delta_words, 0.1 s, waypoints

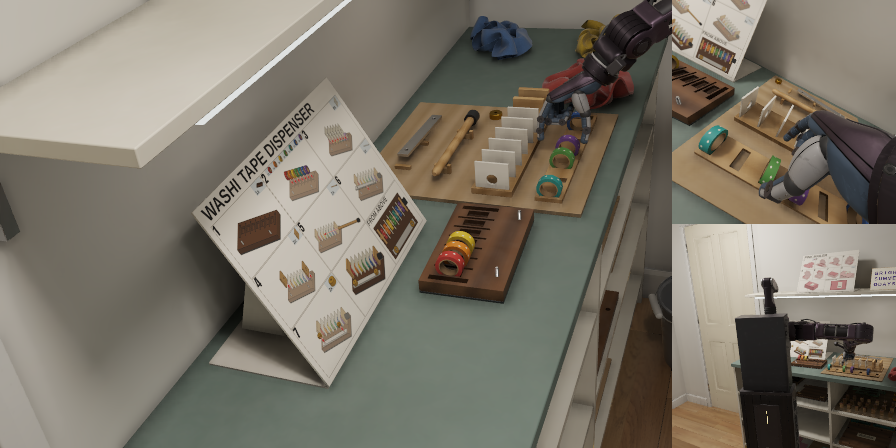R 307 709 1337, -13 95 -29, -91 0 42, 42, tips 12 2 104, 13 77 105, 5 36 63, -9 34 55, -18 33 50. Base. Camera 785, -7 53 85, 99 14 0

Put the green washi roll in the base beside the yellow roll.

R down 4 close 11t500512500i500489500m500500500r500500500l500500500 B500500500
